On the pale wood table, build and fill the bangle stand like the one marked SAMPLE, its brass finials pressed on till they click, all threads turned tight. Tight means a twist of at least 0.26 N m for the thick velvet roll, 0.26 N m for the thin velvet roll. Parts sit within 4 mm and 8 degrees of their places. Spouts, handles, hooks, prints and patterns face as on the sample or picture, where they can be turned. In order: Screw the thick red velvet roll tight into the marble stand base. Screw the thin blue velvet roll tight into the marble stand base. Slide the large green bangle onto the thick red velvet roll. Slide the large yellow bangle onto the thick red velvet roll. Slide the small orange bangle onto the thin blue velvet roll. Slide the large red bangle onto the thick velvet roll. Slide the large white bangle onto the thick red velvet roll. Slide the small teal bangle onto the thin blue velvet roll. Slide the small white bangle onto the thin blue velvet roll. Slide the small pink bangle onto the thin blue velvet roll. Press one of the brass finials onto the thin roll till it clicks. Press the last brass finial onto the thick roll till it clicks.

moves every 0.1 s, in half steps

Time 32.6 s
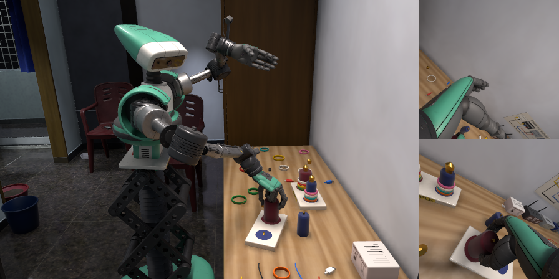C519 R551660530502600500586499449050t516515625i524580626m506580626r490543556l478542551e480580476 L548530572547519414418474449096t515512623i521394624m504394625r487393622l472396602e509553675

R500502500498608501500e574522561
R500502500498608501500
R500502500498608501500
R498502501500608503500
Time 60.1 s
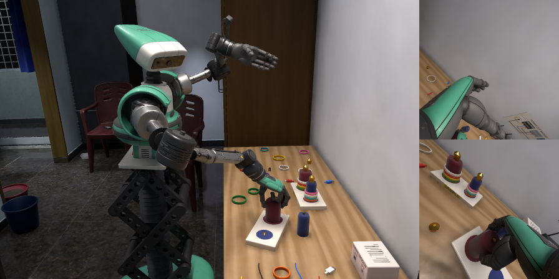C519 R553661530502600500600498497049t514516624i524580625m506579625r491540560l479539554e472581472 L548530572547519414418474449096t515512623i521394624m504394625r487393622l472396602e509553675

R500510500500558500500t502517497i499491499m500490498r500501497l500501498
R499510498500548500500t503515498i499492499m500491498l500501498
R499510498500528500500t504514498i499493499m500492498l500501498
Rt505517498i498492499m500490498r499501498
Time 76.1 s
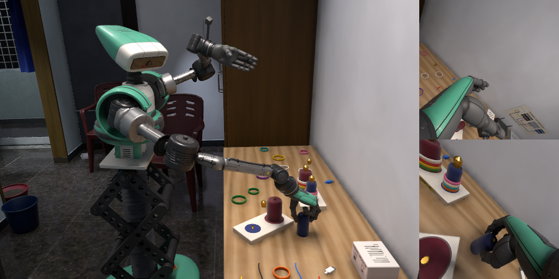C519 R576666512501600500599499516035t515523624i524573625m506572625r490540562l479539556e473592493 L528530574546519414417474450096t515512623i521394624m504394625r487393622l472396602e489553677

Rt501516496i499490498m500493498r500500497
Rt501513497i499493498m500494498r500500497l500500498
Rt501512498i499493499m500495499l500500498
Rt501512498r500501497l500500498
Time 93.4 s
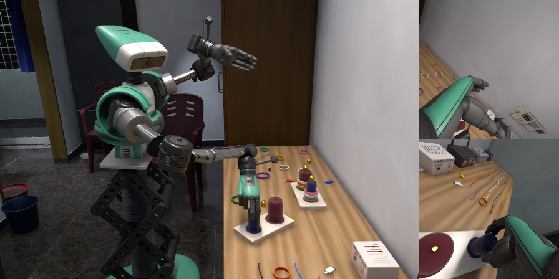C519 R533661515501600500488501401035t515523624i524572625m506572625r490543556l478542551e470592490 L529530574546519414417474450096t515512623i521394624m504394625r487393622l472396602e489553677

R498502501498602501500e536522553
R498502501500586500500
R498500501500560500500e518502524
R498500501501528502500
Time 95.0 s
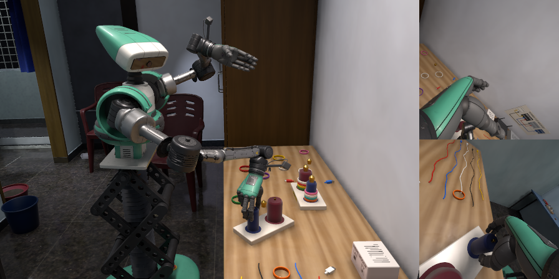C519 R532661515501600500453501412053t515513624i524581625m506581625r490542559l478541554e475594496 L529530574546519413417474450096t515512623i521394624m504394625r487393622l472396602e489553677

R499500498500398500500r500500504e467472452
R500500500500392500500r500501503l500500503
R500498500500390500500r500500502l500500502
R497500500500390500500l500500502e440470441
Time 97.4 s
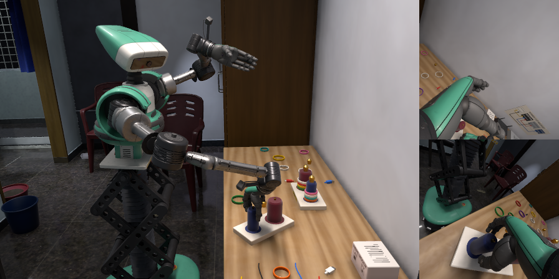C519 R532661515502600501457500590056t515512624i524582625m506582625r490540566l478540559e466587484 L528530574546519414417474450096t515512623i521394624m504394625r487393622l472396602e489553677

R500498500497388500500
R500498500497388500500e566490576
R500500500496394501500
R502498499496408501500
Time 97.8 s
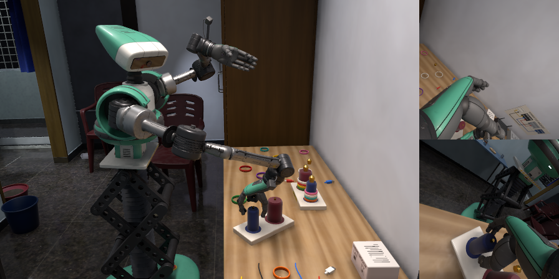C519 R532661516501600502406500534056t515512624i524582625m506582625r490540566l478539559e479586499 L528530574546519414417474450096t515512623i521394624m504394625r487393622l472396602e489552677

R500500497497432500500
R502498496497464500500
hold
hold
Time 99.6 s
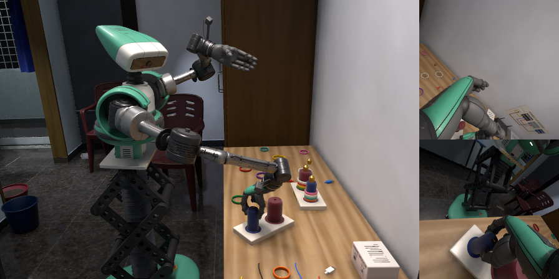C519 R533661515501600500436501577035t515523624i524574626m506573625r490540564l479540557e474586491 L529530574546519413417474450096t515512623i521394624m504394625r487393622l472396602e489553677

R500498500502610499500t501519495i499487497m500489497r500500497l501500498
R500498500502610499500t501517496i498488498l501500498e414486428
R500498500502610499500t501516496i498489498m500491498r500500497l500500498
R500498500502608499500t501516496i498490498r500500497l500500498
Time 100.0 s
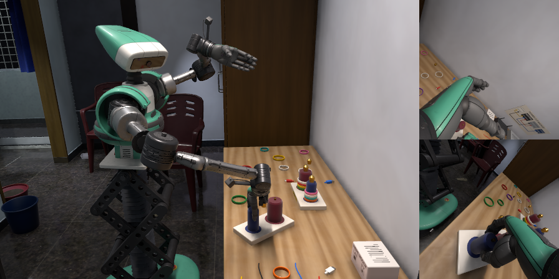C519 R533661515501600499511501599035t515523624i524573626m506572625r490540561l479540555e457584477 L528530574546519413417474450096t515512623i521394624m504394625r487393622l472396602e489553677

R500500500502600499500t501514497i499492498m500493498l500500498
R499500498500588497500t501513497i499493498m500494498r500501497l500501498
R500500500500580497500t501511498i499494499m500495499l500501498e461474481
R500500500502570499500i499493499
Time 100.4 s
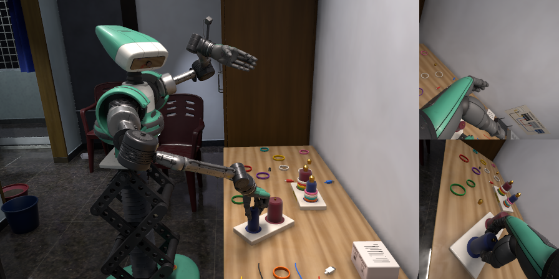C519 R532661514501600499570500572035t515522624i524573625m507572625r490541558l479540552e445579470 L528530574546519413417474450096t515512623i521394624m504394625r487393622l472396602e489553677

R500498500503564500500t501513497i499492499m499494498r499501499l500501499
R500500500501562502500
R501500502500562500500r500501499
R501500502500566500500t502512498i498493499r500502499
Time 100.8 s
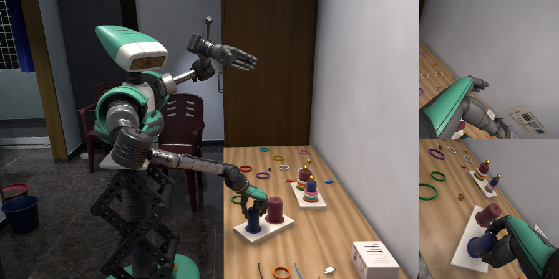C519 R532661515501600499594500534035t514522624i524572625m506572625r490541557l478541551e442578469 L528530574546519414417474450096t515512623i521394624m504394625r487393622l472396602e489553677

R500500500500568500500
R500500500500576500500
R503500500499592498500
R503500500499606498500
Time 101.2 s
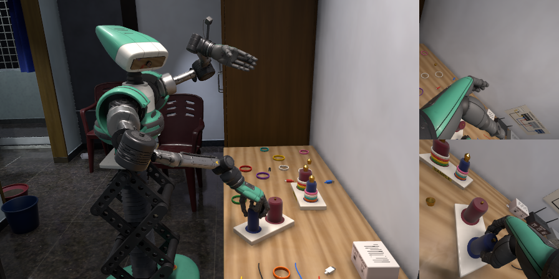C519 R532661515501600500598499479035t514522624i523572626m506571625r490543556l478541551e445581471 L528530574546519414417474450096t515512623i521394624m504394625r487393622l472396602e489553677

R503500500500610500500
R501500502500610500500i500494499m501496499e577526545
R500500500498612501500
R500500500498612501500t502512498
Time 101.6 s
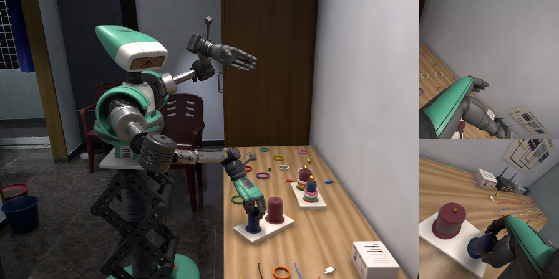C519 R533661515502600501554500416035t514522624i524572626m506572625r490543556l478541551e460586479 L528530574546519414417474450096t515512623i521394624m504394625r487393622l472396602e489553677

R500500500500612503500t503511498i499495499m500496499e570528562
R498500501500612503500
R500500503500612503500t503510498
R498500501500604503500e540524555
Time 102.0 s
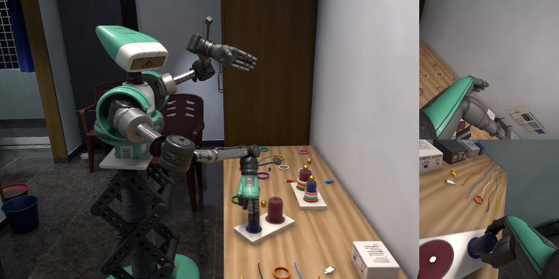C519 R533661515502600500476501403036t514522624i524572626m506572625r490543556l478541551e472593491 L528530574546519414417474450096t515512623i521394624m504394625r487393622l472396602e489553677

R498500501501588502500
R498500501501564502500t502511498
R498500501501532502500t502512498i499494499
Rt502513498m500495499
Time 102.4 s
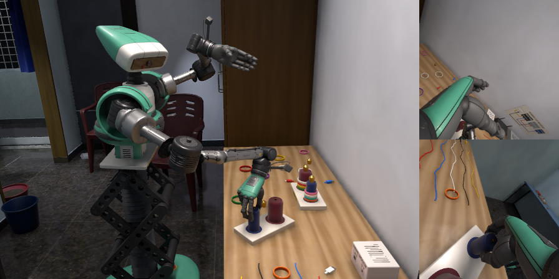C519 R533661515501600500435501424036t515522624i524572626m506572625r490543556l478541551e476595498 L529530574546519414417474450096t515512623i521394624m504394625r487393622l472396602e489553677

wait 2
Rt501512498m500496499
Rt501509498i499495499m500497499
Rt500503500i500498500m500499500
R498498501t500499500i500501500m500501500
Rt500499500i500501500m500501500
R500498500t500499500i500502500m500502500
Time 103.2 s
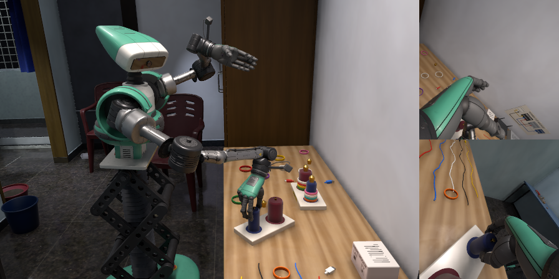C519 R532661515501600500435501424039t515520625i524574626m506573625r490543556l478541551e476595498 L528530574546519414417474450096t515512623i521394624m504394625r487393622l472396602e489553677

Rt500498500i500502500m500503500
R500498500500498500500t500495500i500505500m500505500r500500501l500500501
R500498500500474500500t500492500i500508500m500508500r500498504
R500500500500446500500r500499503l501498505
R499500498499418498500r500498506l500499503e476478462
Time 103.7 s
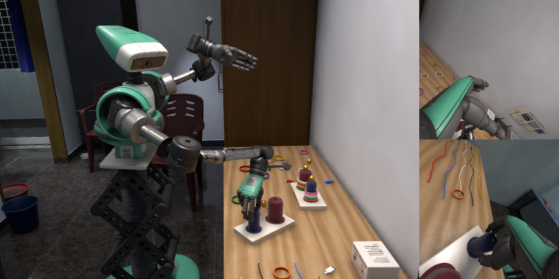C519 R533661515501600501450501413053t515513625i524581626m506581626r490542559l478541553e474595496 L529530574546519414417474450096t515512623i521394624m504394625r487393622l472396602e489553677

R499500498499400498500i499501500r500500504l501497504
R499498498500390500500r500500504l501498503
R497500500498390501500r500500502e449470441
R500500500498390501500r500500502l500500502
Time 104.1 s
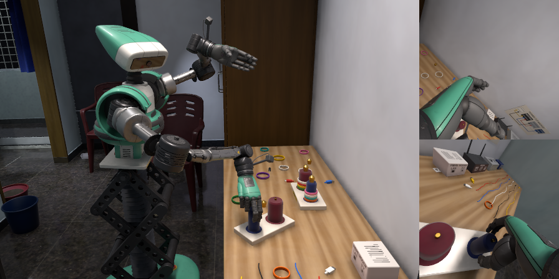C519 R533661515501600500524500403056t515511625i524582626m506582625r490541564l479538557e466589484 L528530574546519413417474450096t515512623i521394624m504394625r487393622l472396602e489553677

R500500500500390500500r500500502
R500498500500390500500r500500502
R499498498500390500500r500499501l500501501e421470452
R499498498502390499500r500499501
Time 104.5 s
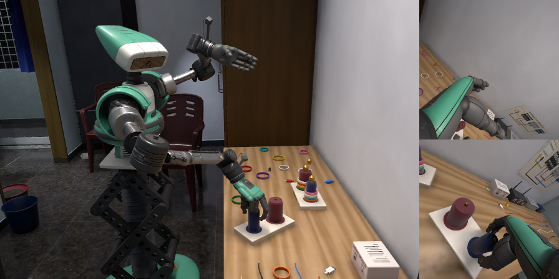C519 R533661515500600499587499451056t515511625i523582626m506582625r490541566l478538559e451583473 L528530574546519413417474450096t515512623i521394624m504394625r487393622l472396602e489553677

R499498498503392500500
R502500499502406499500e463478484
R505498496502424499500
R503498497502434499500
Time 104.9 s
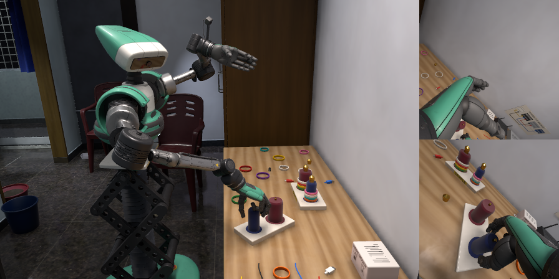C519 R532661515501600499598500518056t515511625i523582626m506582625r490540566l478539559e442579469 L528530574546519414417474450096t515512623i521394624m504394625r487393622l472396602e489553677

R503498497500438500500
R502498496500440500500
R502498499500440500500
R502500499500438500500
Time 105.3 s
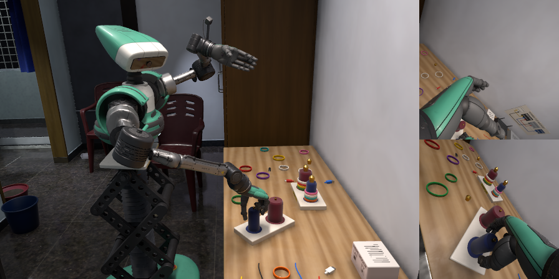C519 R532661514501600499582500558056t515511625i523582626m506582625r490540566l478539559e443578470 L528530574546519414417474450096t515512623i521394624m504394625r487393622l472396602e489553677

R501500502500430500500
R500500500500418500500
R500498503502408499500
R500498503501398502500
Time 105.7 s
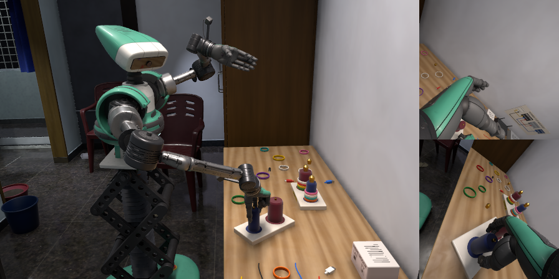C519 R533661514501600499537500593056t515511625i523582626m506582625r490540566l478539559e451582473 L528530574546519414417474450096t515512623i521394624m504394625r487393622l472396602e489553677

R500500503500392500500
R500500503500390500500
R500500500498388501500e587512573
R500500500497388500500
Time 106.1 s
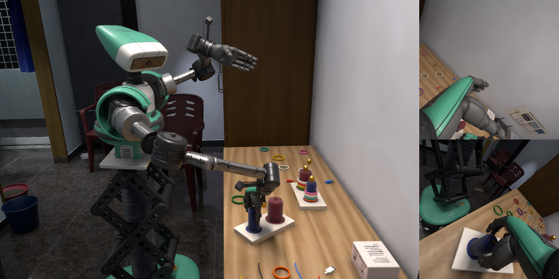C519 R532661515501600501460500592056t515511625i523582626m506582625r490540566l478539559e468586485 L528530574546519414417474450096t515512623i521394624m504394625r487393622l472396602e489553677

R500498500497388500500
R498500501496388501500e560496572
R500498500496394501500
R502498499497408500500
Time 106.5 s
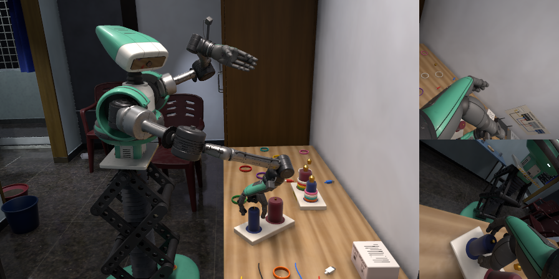C519 R532661515501600502407500536056t515511625i523582626m506582625r490540566l478539559e480586499 L529530574546519414417474450096t515512623i521394624m504394625r487393622l472396602e489553677

R500498497497432500500
R500500497497464500500
hold
hold
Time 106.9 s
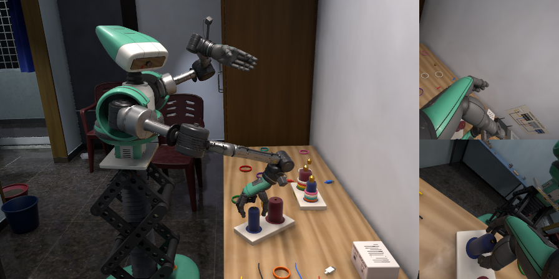C519 R532661515501600501400501506056t515511625i523582626m506582625r490540566l478539559e482586502 L528530574546519414417474450096t515512623i521394624m504394625r487393622l472396602e489553677

hold
hold
R503496497t500501500i500499500m500498500
R505496496t500507500i500494500m500492500
R505496496t500511500i500489500m500489500
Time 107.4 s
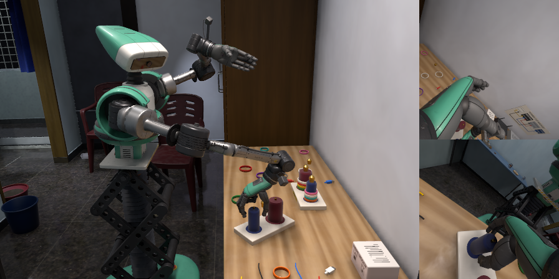C519 R533661515501600501400501506053t515513625i523581626m506579626r490540566l478539559e482586503 L528530574546519414417474450096t515512623i521394624m504394625r487393622l472396602e489553677

Rt500510500i500490500m500495500
Rt500504500m500498500
R500500500499504498500t500500499i500497499m500498499
R500500500499528498500t500507498i500494498m500494498r500500499l501500499
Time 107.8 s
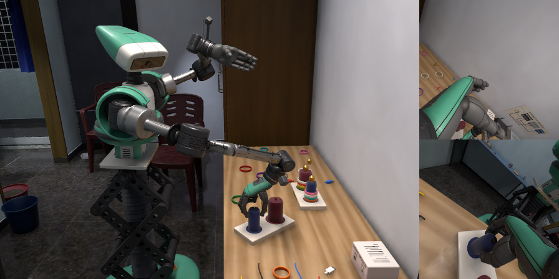C519 R533661514501600501400501507039t515520625i524573626m506574626r490540566l478539559e482586503 L528530574546519414417474450096t515512623i521394624m504394625r487393622l472396602e489553677

R500500500500556500500t501516496i499490497m500491497r500500497l501500497e493502488
R500500500501582502500t501520495i499489498m499489497
R500500500502596499500r500500497
R500500500502604499500t502520495i498489498m500489497r500500497l501500498
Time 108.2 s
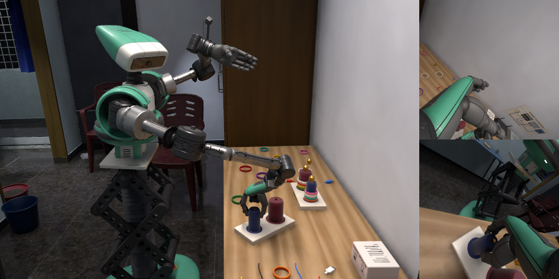C519 R533661514501600500418501557035t515523624i524571625m506572625r490540563l479539557e478587497 L529530574546519413417474450096t515512623i521394624m504394625r487393622l472396602e489553677

R500500500502606499500m500489497r500500497l501501498e440496428
R500500497502606499500t503519495r500500497l500501498
R500500497502606499500t503518496m500490497r500500497l500500498
R499500498502606499500t503517496i499490498l500500498e414484431
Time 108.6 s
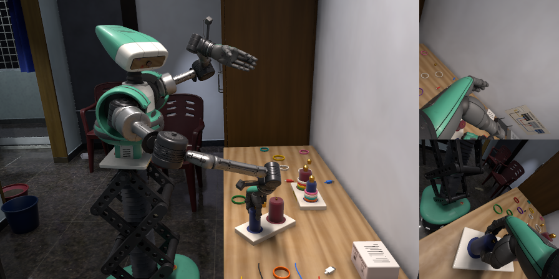C519 R533661514501600499480501598034t515522624i524571625m506572625r490540560l479540554e464586482 L528530574546519413417474450096t515512623i521394624m504394625r487393622l472396602e489553677

R499500498502606499500t502516497m500491498r500501497l500501498
R499502498502604499500i499491498l500501498
R499502498500598500500t502515497m500492498
R499502498500584500500t502514497i498492498r499501499l500501499
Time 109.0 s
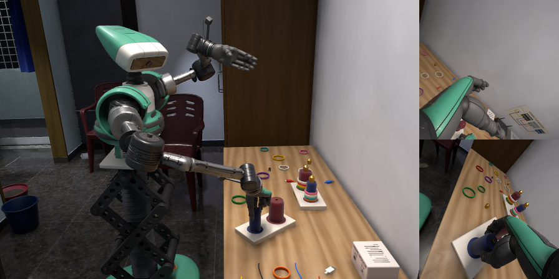C519 R534661514501600499552500585035t515522624i524571625m506572625r491541557l479541552e448582472 L528530574546519414417474450096t515512623i521394624m504394625r487393622l472396602e489553677

R499502498500570497500t501512498m500493498e466478484
R497502500500562497500i498493499r499501499
R497502500500560500500r500502499
R497502500501560502500
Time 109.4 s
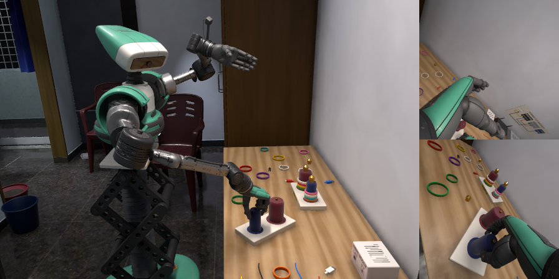C519 R534661514501600499586499551035t515522624i524572626m506572625r490542556l478542551e443578470 L528530574546519413417474450096t515512623i521394624m504394625r487393622l472396602e489553677

R498502501501560502500t502511498e487514497
R498502501500562500500t502510498m500493498
R497504500500576500500m500494498e501528504
R498502501500592500500i499494498
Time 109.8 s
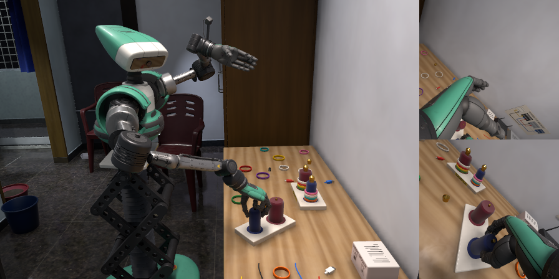C519 R533661514501600500600499507035t515522624i524571626m506572625r490543556l478542551e442582470 L528530574546519414417474450096t515512623i521394624m504394625r487393622l472396602e489553677

R498502501500602500500
R500502500500606500500t502511498i499493498
R500502500498596501500t503514497i499492499m500492498
R498502501498582501500t503517496i499490498m500491497
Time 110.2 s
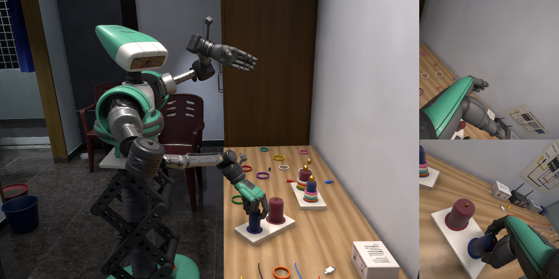C519 R534661514501600501580499439035t515522624i524571625m506572625r490543556l478542551e451588475 L528530574546519414417474450096t515512623i521394624m504394625r487393622l472396602e489553677

R498502501498554501500e542514525
R498502501498524501500t502516497i499491498
Rt502515497m500492498
hold
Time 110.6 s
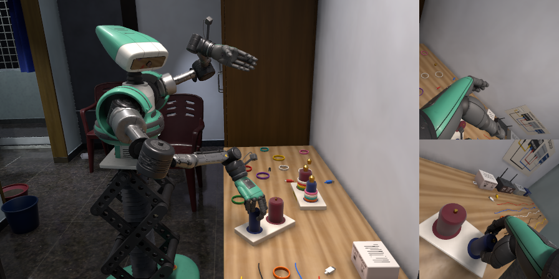C519 R534661514502600500563499422035t515522624i524571625m506572625r490543556l478542551e456590478 L528530574546519414417474450096t515512623i521394624m504394625r487393622l472396602e489553677

hold
R498506501t503525493i498486497m500487496
R498510501t504531490i498483496m500484495
R498512501500516500500
R498510501501536502500m500484495
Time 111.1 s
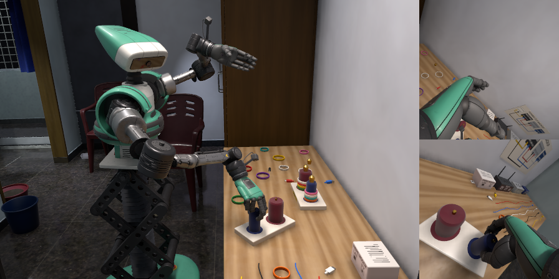C519 R533661514502600500557499418033t515523624i525570625m506572625r490543556l478542551e457591478 L528530574546519414417475450096t515512623i521394624m504394625r487393622l472396602e489553677

R498510501500548503500t504529491
R498510501500552503500t504527492i497484496m500485495
R497510503501538502500t504525493i497486497m500486496
R497510503501518502500t504524493m499487496
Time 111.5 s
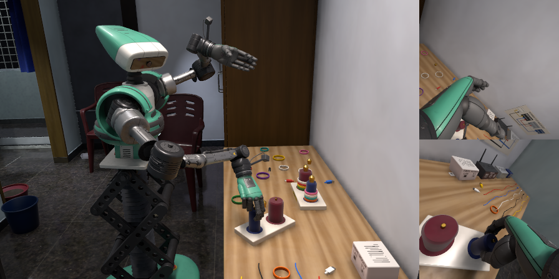C519 R533661514502600500530500405034t515523624i524571626m507572625r490543556l478542551e462594483 L528530574546519414417474450096t515512623i521394624m504394625r487393622l472396602e489553677

Rt504522494i498487497m499488496
hold
Rt503521495i498487497m500489497
R498510501501516502500
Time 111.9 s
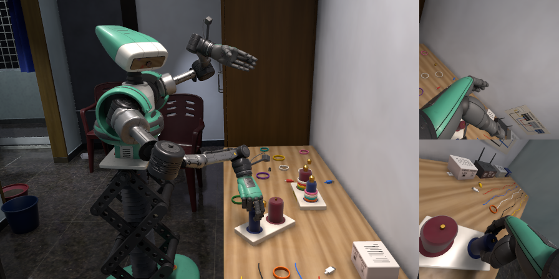C519 R533661514502600500528500404034t516522624i524571626m506572625r490543556l478542551e463594484 L528530574546519414417474450096t515512623i521394624m504394625r487393622l472396602e489553677

R498512501501536502500
R498512501500548503500e528514531
R497512503500552503500t503522494e530512533
R497512503501538502500t503524493i498486496m500488496
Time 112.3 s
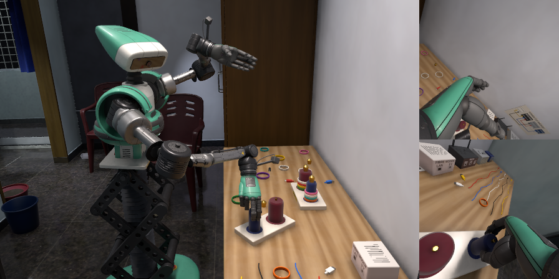C519 R533661514501600500495500400034t515522624i524571626m506572625r490543556l478542551e468596489 L528530574546519414417474450096t515512623i521394624m504394625r487393622l472396602e489553677

R497512503501518502500
Rt504526493i498485496m500487496
Rt505527492m500486496
Rt505528492
R498512501500516503500t505527492
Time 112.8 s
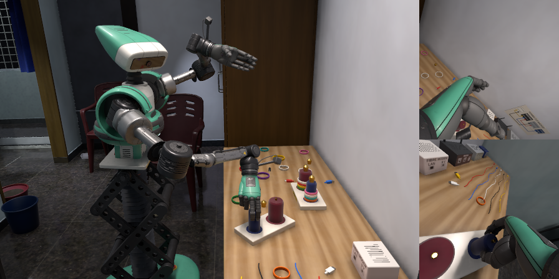C519 R533661514501600500491500400034t515522624i524570625m506571625r490543556l478542551e469597490 L528530574546519414417474450096t515512623i521394624m504394625r487393622l472396602e489553677

R498512501501536502500
R498512501501550502500
R497512503501552502500t506525493m500487496
R497512503501538502500
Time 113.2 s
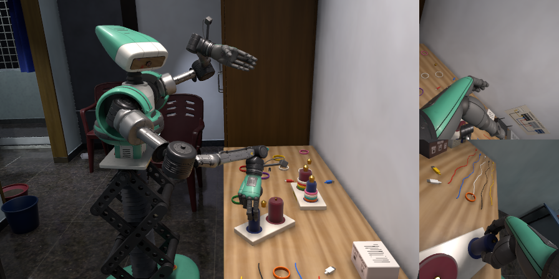C519 R533661514501600500462501408033t512523624i525570625m506572625r490543556l478542551e472599495 L528530574546519414417474450096t515512623i521394624m504394625r487393622l472396602e489553677

R497512500501518502500t508524494i497487497
R497512500t509523494i497488497m499487496
Rt510523494m499488496
Rt510522494i497489497
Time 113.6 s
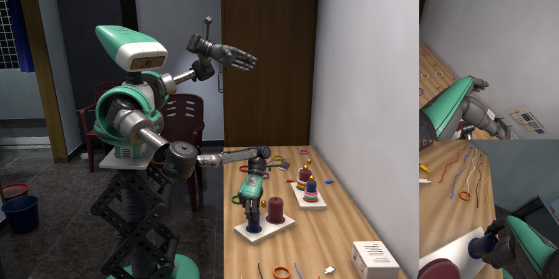C519 R533661514501600500455501411034t512522624i524569625m506572625r490543556l478542551e472600496 L528530574546519414417474450096t515512623i521394624m504394625r487393622l472396602e489553677

R497514503m500489497
Rt510523494
R497514505500512500500t509526493i498487497m500488497e505502509
R497514503500528500500t509528492i498486497m499487496e512496514
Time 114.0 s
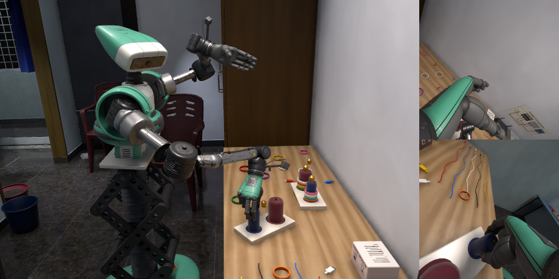C519 R533662515501600500453501412034t514522624i524570625m507571625r490543556l478542551e473600496 L528530574546519413417474450096t515512623i521394624m504394625r487393622l472396602e489553677

R498514501501536502500e517492517
R500514500501538502500t509527492e516492516
R500512500501528502500e512496511
hold
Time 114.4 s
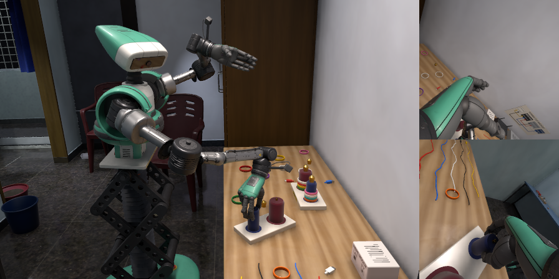C519 R533662515501600500435501424034t512522624i524569625m506571625r490543556l478542551e476597499 L528530574546519414417474450096t515512623i521394624m504394625r487393622l472396602e489553677

Rt512525493i497488497m500488497
R497512500
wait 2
Li501500500r500513502l500503502
Li502500500m501500500r501546492l502524507
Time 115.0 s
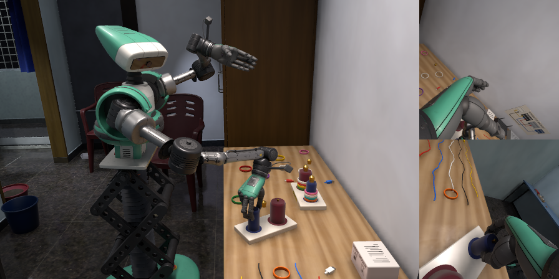C519 R533662515501600500434501425034t514522624i524570625m506571625r490543556l478542551e476597499 L528530574546519414417474450096t515512623i521394624m504394625r487396622l472396602e489553677

Lm502500500r502561468l506556494
Li502500500r502551450l507561465
Rt511524494 Lr501521456l504539454
Lr501505475l502511464
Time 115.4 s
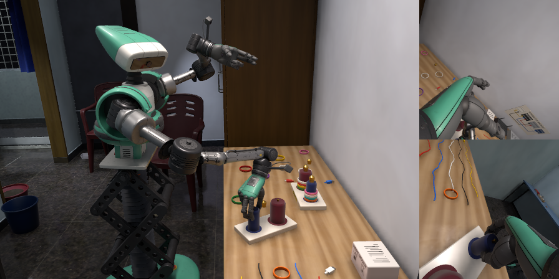C519 R533662515501600500434501425034t514522624i524570625m506571625r490543556l478542551e476597499 L528530574546519414417474450096t515512623i524395624m506394625r490460577l479462576e489553677

Ll500500488
Rt510522494i498489497m499490497 Lr501500495l501500498
R500508500t505510498i499495499m500495499 Lr500500498l501500498
R499504498t499500500i500501500m500501500
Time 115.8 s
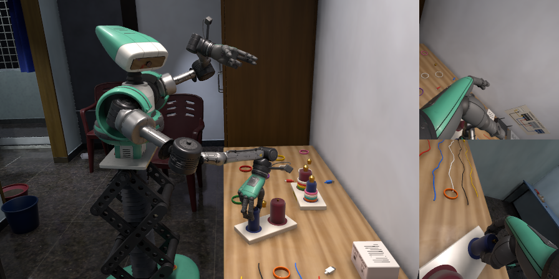C519 R533662515501600500434501425035t514521624i524570625m506571625r490543556l478542551e476597499 L528530574546519414417474450096t515512623i524395624m506394625r490460566l479462562e489553677

R499502498t500499500
R500500500t500499500i500502500m500502500
Rt500499500i500502500m500502500 Ll500499499
Rt500497500i500504500m500504500e503492500
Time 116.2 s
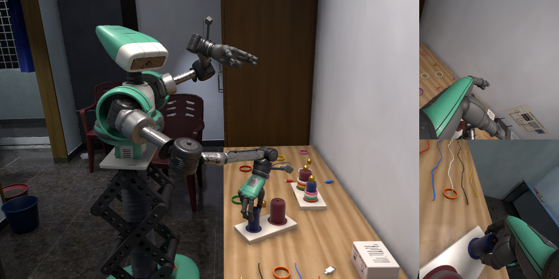C519 R533662515501600500433501426040t514518624i524572625m506574625r490543556l478542551e476598499 L528530574546519414417474450096t515512623i524395624m506394625r490460566l479461560e489553677

R498488501t501491500i500510500m500509500r500498504l501498502
R500472500t501487500i500514500m500514500r500499504l501498505e505470491
R500456500t501485500i500516500m500516500r500498507l500499504e507454486
R500444500t501490500m500510500l500499503e507444486
